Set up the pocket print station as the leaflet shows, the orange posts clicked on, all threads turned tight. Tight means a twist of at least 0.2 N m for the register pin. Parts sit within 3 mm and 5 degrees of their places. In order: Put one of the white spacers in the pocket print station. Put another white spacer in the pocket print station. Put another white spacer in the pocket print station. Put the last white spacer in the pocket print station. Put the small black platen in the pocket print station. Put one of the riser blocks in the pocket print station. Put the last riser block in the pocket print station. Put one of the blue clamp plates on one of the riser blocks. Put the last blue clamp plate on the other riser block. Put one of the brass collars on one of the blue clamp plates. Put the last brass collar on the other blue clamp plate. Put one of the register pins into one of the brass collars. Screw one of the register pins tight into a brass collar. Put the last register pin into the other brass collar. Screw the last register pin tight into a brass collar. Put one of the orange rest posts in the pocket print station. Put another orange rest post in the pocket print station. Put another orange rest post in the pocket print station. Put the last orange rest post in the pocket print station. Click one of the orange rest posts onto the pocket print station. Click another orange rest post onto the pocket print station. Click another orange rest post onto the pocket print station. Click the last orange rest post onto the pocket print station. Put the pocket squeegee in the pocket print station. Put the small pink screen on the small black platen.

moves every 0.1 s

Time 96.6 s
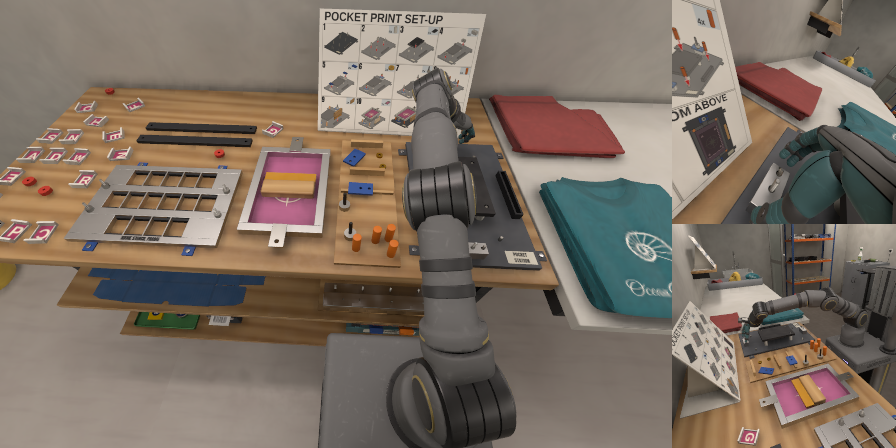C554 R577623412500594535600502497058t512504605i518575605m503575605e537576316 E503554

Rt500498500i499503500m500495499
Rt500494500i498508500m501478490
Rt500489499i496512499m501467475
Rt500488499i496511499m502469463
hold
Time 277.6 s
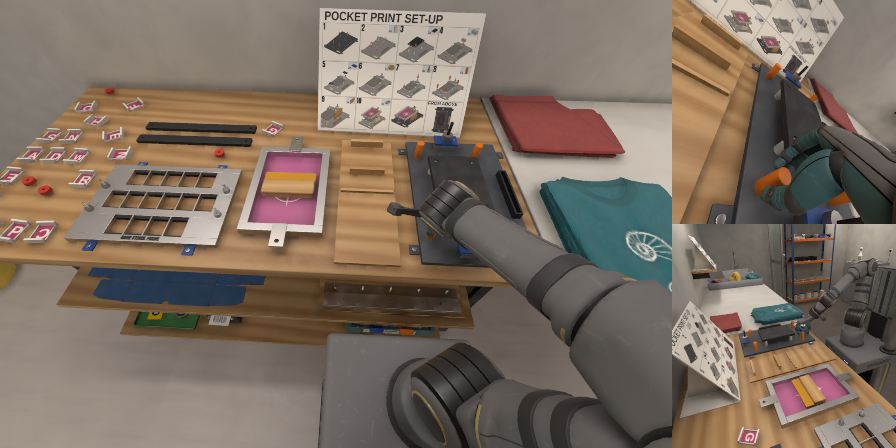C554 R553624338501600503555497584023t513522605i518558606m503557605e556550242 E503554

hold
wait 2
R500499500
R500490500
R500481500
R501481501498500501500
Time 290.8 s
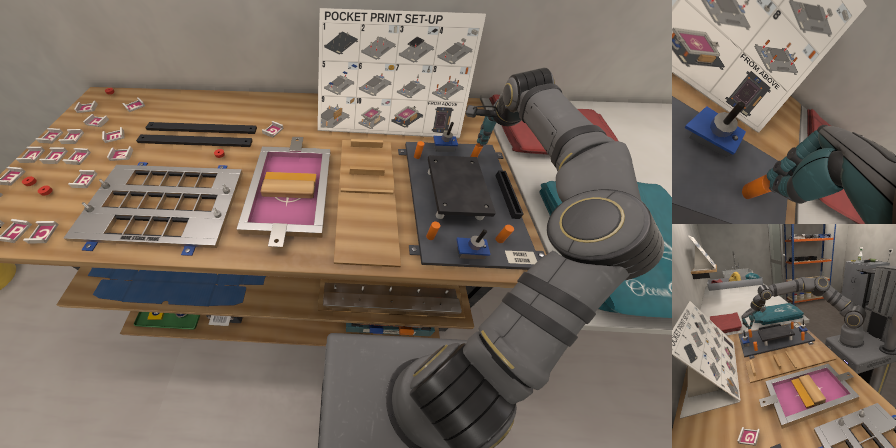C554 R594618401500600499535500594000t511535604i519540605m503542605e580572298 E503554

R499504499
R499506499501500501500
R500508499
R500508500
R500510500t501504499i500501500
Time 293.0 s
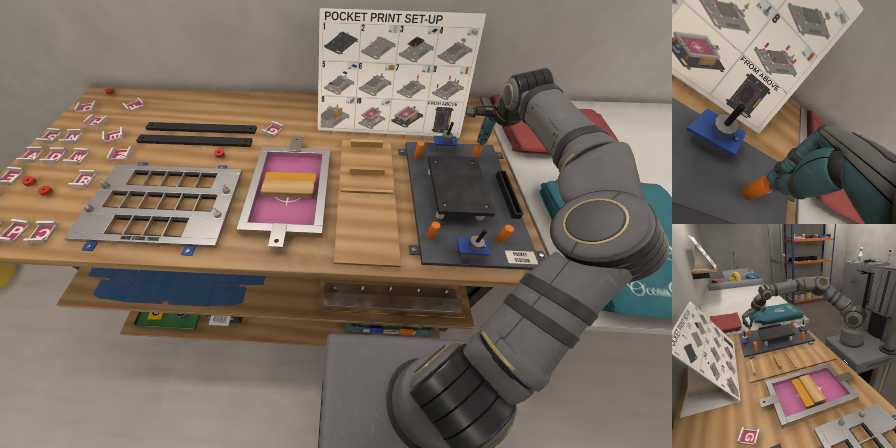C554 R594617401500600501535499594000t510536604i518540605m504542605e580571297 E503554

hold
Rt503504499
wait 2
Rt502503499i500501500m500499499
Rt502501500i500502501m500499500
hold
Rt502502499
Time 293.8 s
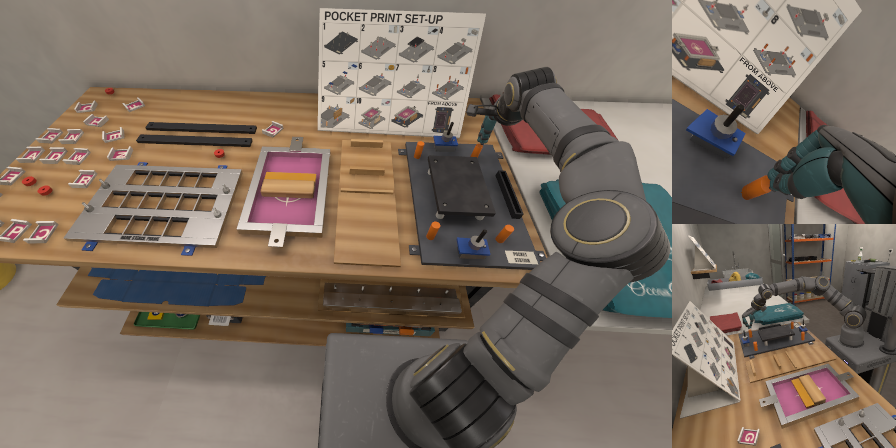C554 R594617401500600501535499594000t511536605i518542605m503543606e580571297 E503554

R495495501t501501499i501500500
R487488501499498500500
R469486503499495500500t501502499
R451490503499491500500
R436495504500488500500
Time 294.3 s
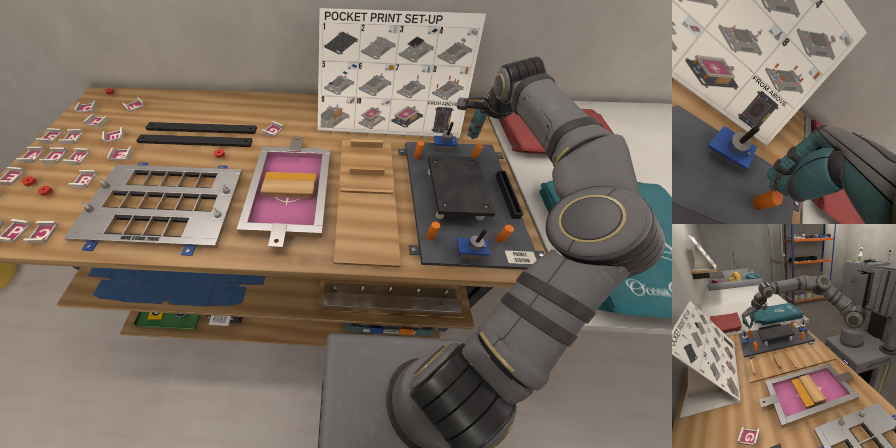C554 R585613402500600500530500595000t511536604i519542605m503542606e578570298 E503554

R429499504500486500500
R430501504500486500500
R435504504499487500500
R449510503499490500500i499499500
R465517501499493500500
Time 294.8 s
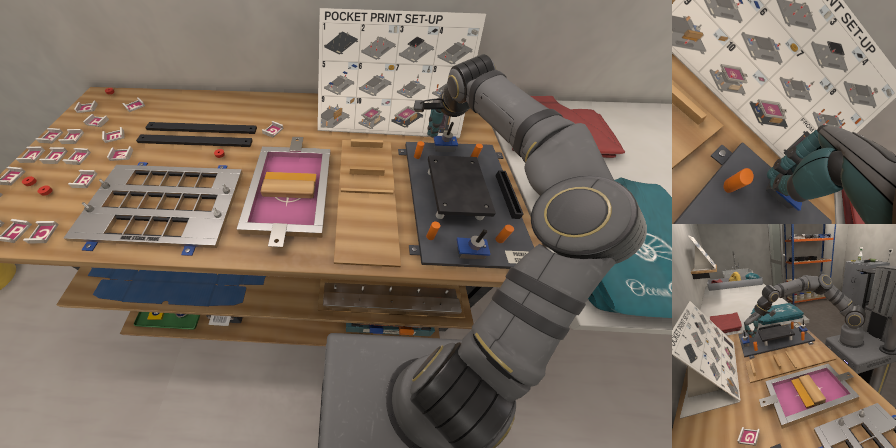C554 R560614403500600499514501599000t511536604i519542605m503542606e573567300 E503554

R480518500
R490513500t501504499i500498499m500498499
hold
hold
R500502500
hold
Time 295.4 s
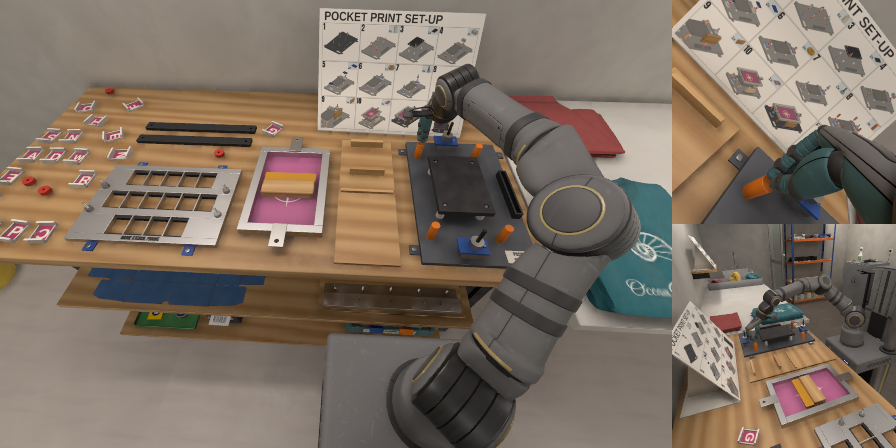C554 R557618403500600499512501599000t511537604i519542605m503542606e572568300 E503554

hold
R501503500501500500500t501503499
R501505500501499500500
R501507500
R500509500501499501500
R500509500
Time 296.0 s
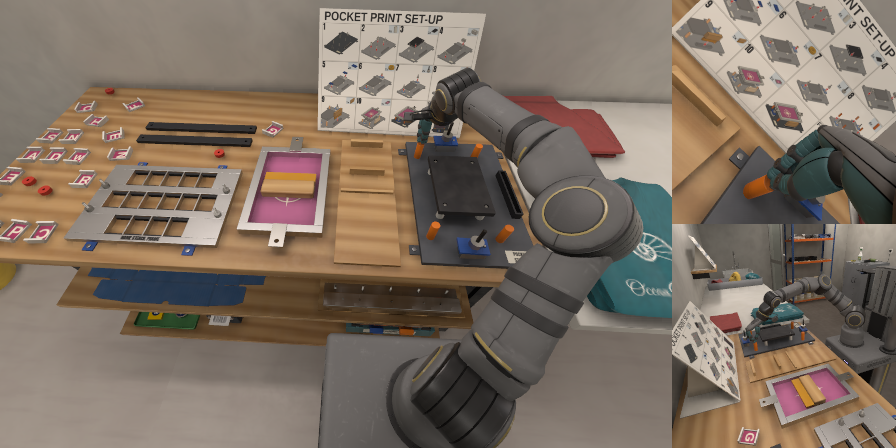C554 R557619403500600501511499599000t511537604i519541605m503542605e573568300 E503554

R500511499i500499500
R500513500t501507498i499496499m500497499
R500515500t502512495i498493497m500496498
R501517500t502507498i499496498m500498499
R500519500t502506498i499497499
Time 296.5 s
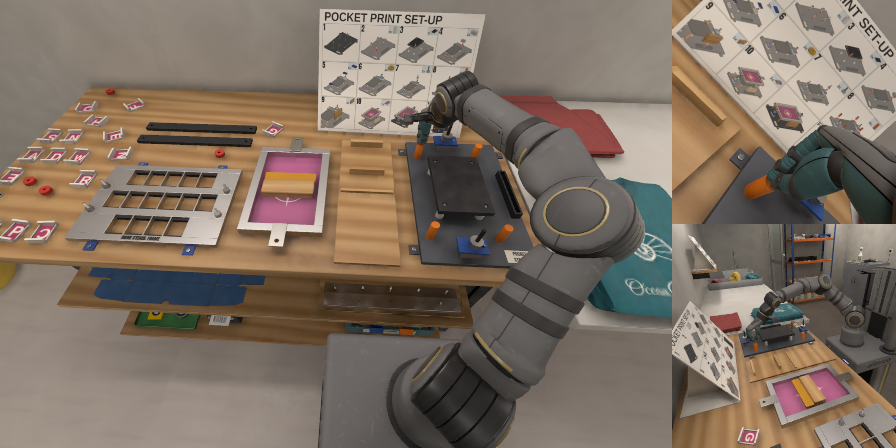C554 R557619404500600502510498599000t510538604i519540605m503542605e573568301 E503554

R501521500t504513495i498493497m501495498
R500502501499500500500
hold
hold
Ri500492497
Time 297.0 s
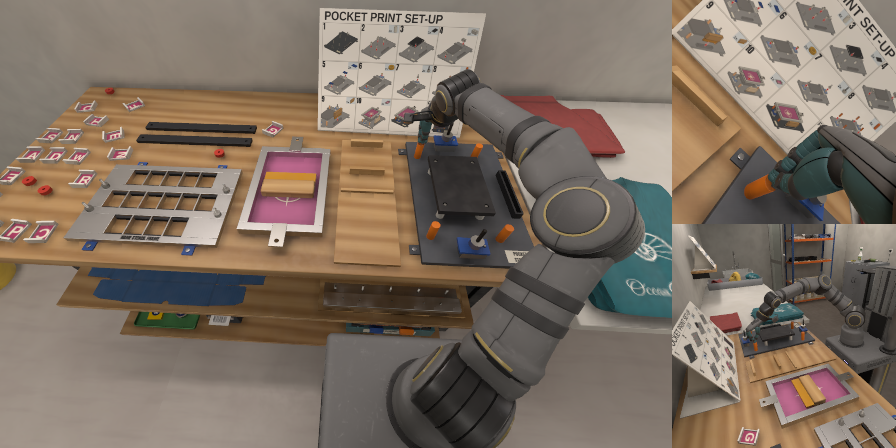C554 R557619403500600501510499599000t510539603i517540605m503542605e573568300 E503554

Rt504512496i500493497
Rt504510496m501496498
R500499500t503503500i499499500m501499500
R501494499t503501500i500501500
R501491499t503503499
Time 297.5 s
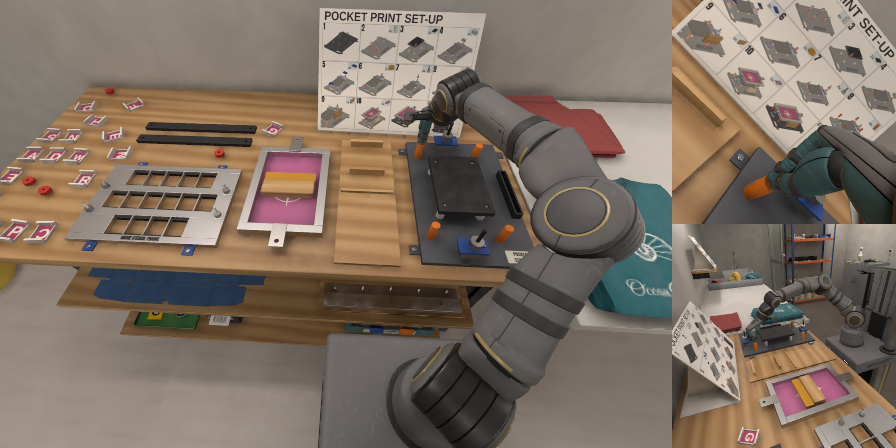C554 R557619403500600501510499599000t510537604i518540605m504543606e573568300 E503554

Rt503503499m500498499
R500496500499500500500
hold
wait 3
Rt503502499
Rt502501500i500501500m500499499
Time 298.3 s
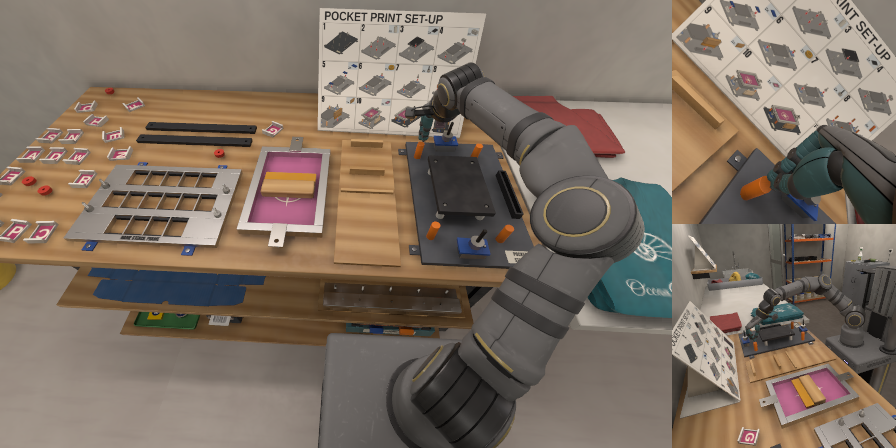C554 R557616403500600500510500599000t510537604i518539605m503543606e573568300 E503554

Ri500502501
hold
hold
Rt501501499
Rt501501499
hold
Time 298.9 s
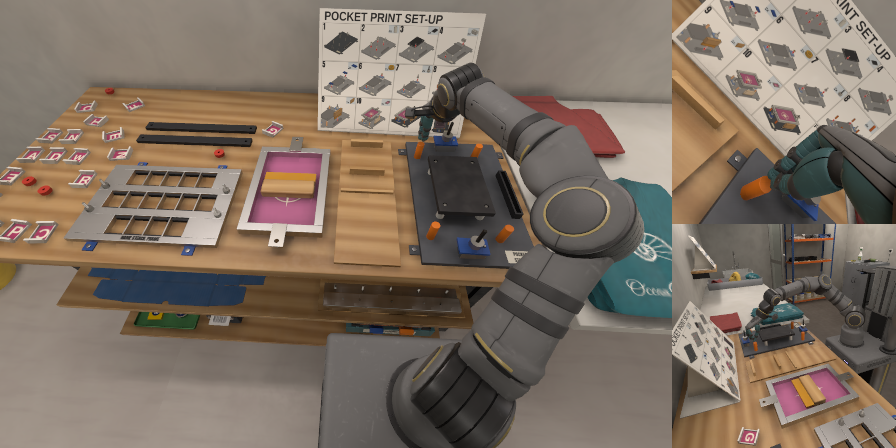C554 R557616403500600500510500599000t511537604i518542605m503543605e573568300 E503554

Rt501502499i500499499m500498499
R500501499t501503499
R492497488501500500500t501497501i501504501m500503501
R482493472502500500500t501483501i502520503m499515501
R465492450504500500500t501471501i502531502m499525501
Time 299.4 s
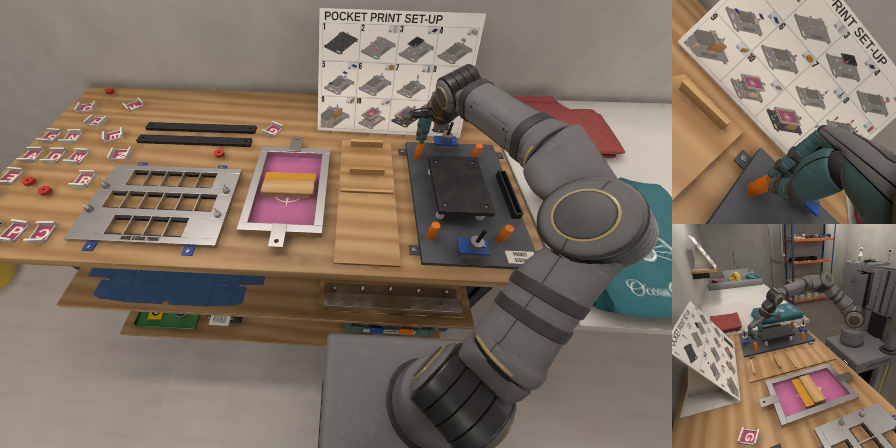C554 R554615399500600502510499599008t511529605i519549607m503551606e573565297 E503554

R451494432505499500500t501472500i501527501m500525500
R443499428505499499500t501482499i499518497m501517499
R442503433505499499500
R441507442504499499500i499503498e453472449
R434508450505499499500t500499500e463483462
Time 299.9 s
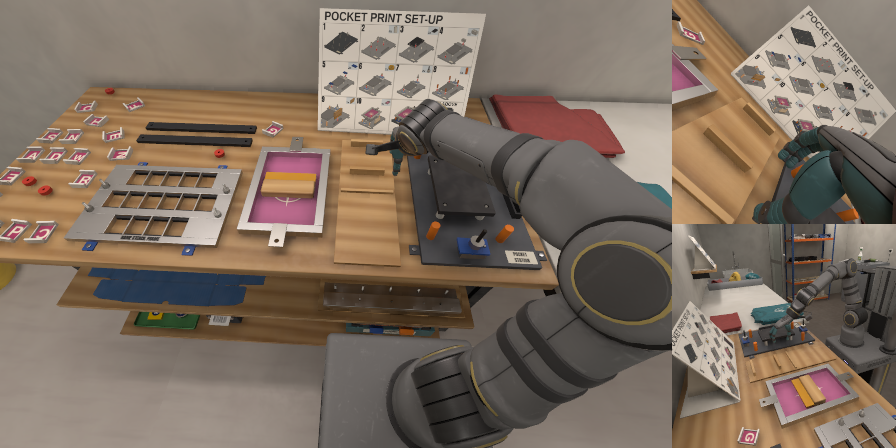C554 R533613375500599510509490599053t512506604i519572605m503572606e559549274 E503554

R425507458506499499500t501501501i499499500
R416505470507498499500t501501500
R409503483508498499500
R402502498508498500500
R398503510508498500500
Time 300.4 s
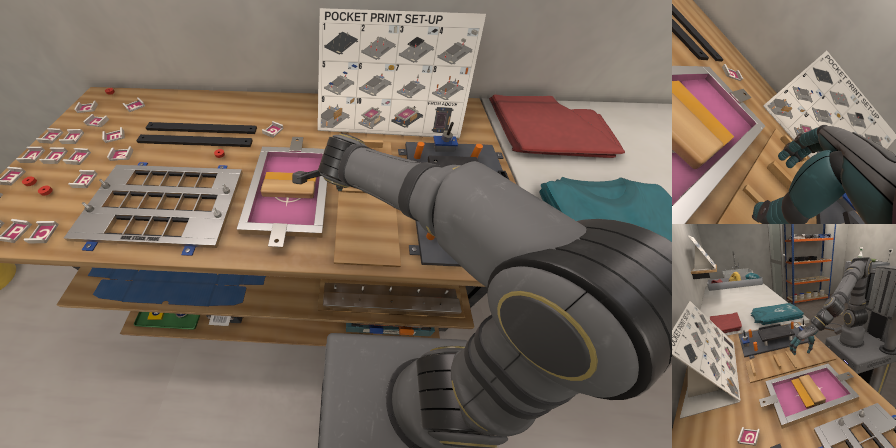C554 R500614367502598520507480598052t513507604i518571605m503572605e542546268 E503554

R401509518507498500500
R411518522506498500500m500499500
R435528518
R459533513
R480526507
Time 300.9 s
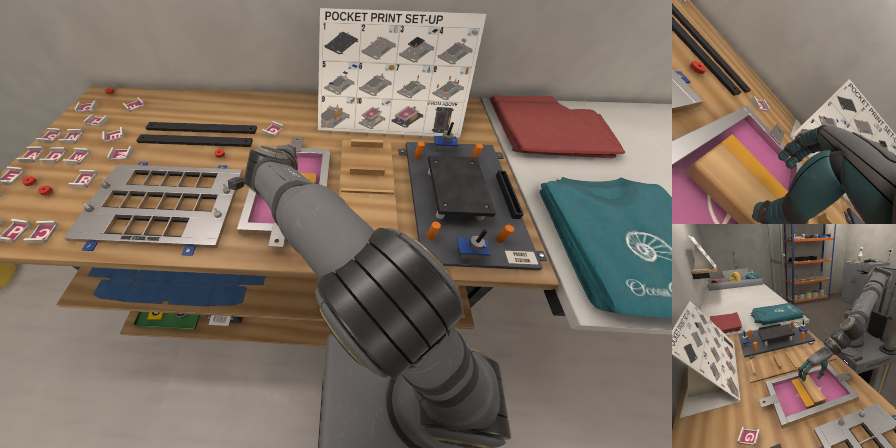C555 R473621371502597525506474596052t513507604i518571605m503571606e511554270 E503554

hold
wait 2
R501501500
hold
R501503500
R501509499
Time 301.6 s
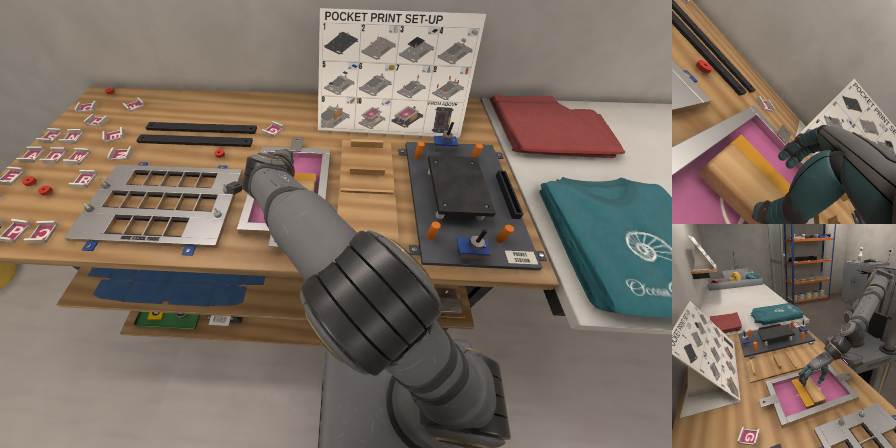C554 R471624374502597526506474596052t513507604i518571605m503571606e508557273 E503554

R502516498
R502520498
R501520499
R501515500
hold
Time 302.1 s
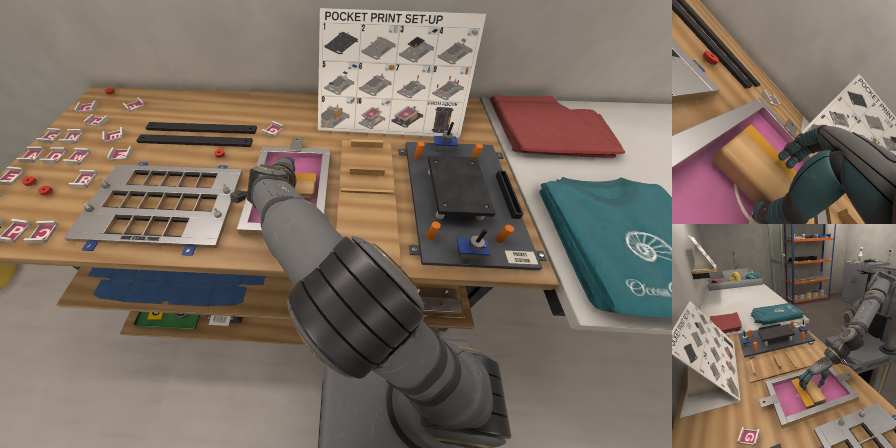C554 R472630373502597526506474596052t513507604i518571605m503571606e505559273 E503554

hold
hold
hold
Rt500504501i500497500m500496500
Rt500506501i500495500m500495500
Rt500506500m500495500
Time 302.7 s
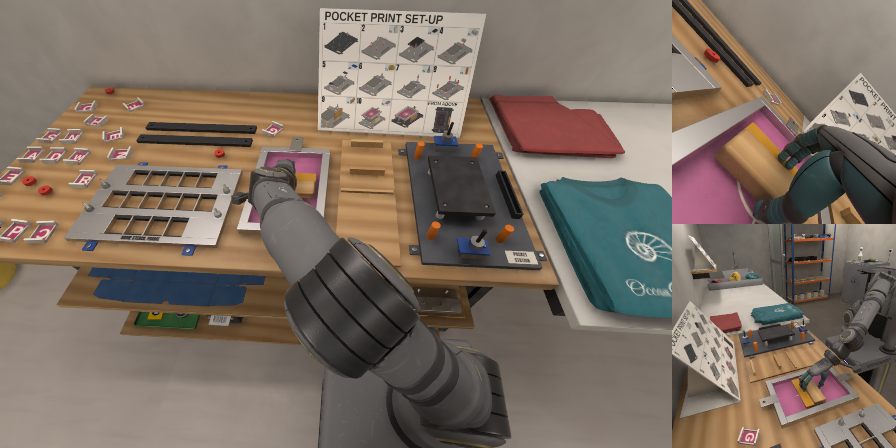C554 R472631373502597526506474596046t513510605i518569605m503569606e505559273 E503554

Ri500495500m500495500
Rt500502500i500498500m500498500
Rt500508499i500494499m500497499
Rt501515498i500491499m500495499
Rt501517497i500490498m500495498
Rt501518497i499489498m500493498
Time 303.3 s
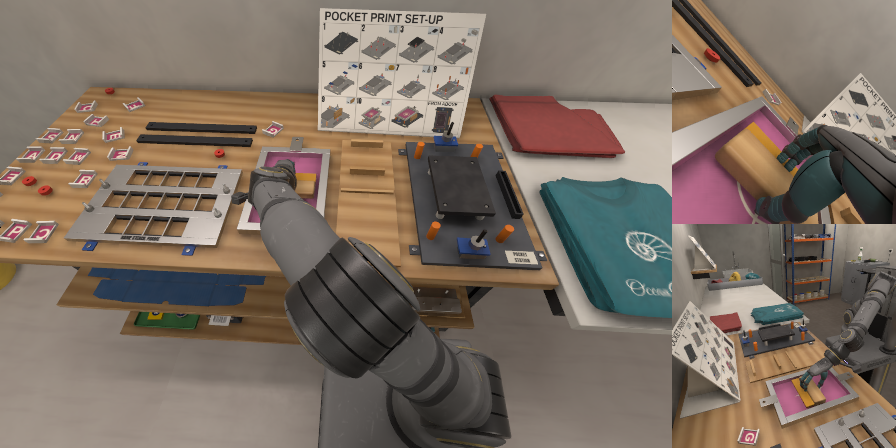C554 R472631373502597526506474596042t513512604i518566605m503566605e505559273 E503554

hold
hold
R500486500
R500469500
R500448500
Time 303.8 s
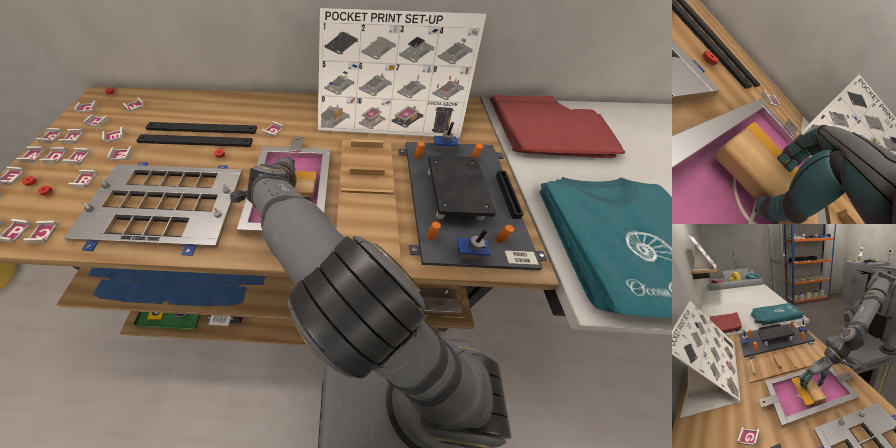C555 R472627371502597526506474596041t513512604i517566605m503566605e506557270 E503554

R503434500
R512428500498498497500
R525432499496496493500
R545449499493494487500
R561468498491492483500
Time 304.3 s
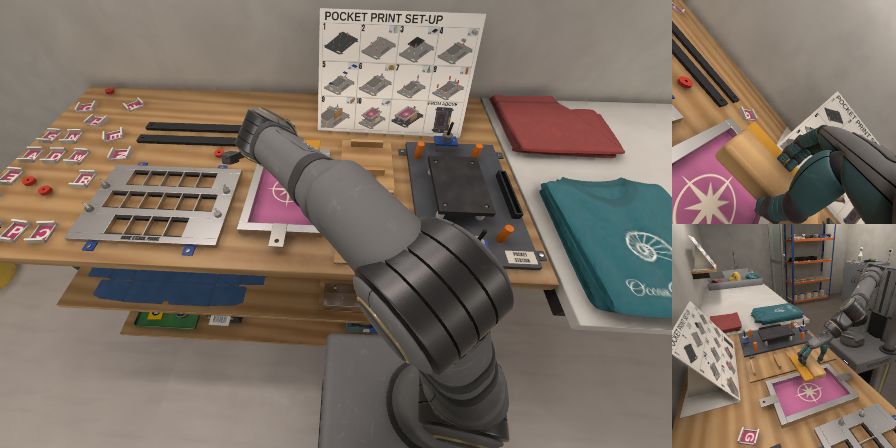C554 R477603373506597523501477597041t513512605i517565605m503566605e520551272 E503554

R572485498488490480500
R577495497486488479500
R578499497484486477500
R579501497483484476500
R578501497481483476500
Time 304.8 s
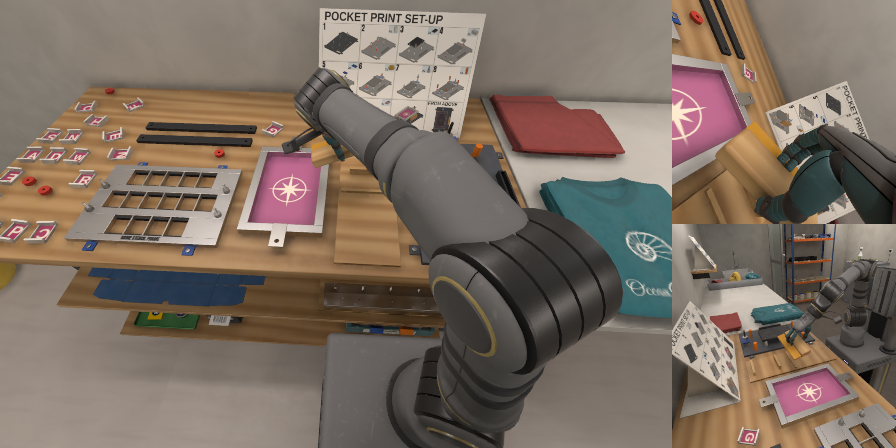C554 R506599372531595509482496598041t513512605i517565605m503566605e533547272 E503554

R577502497480482476500
R575502497479481477500
R574502497479480477500
R573502498478480478500
R573502497478479479500
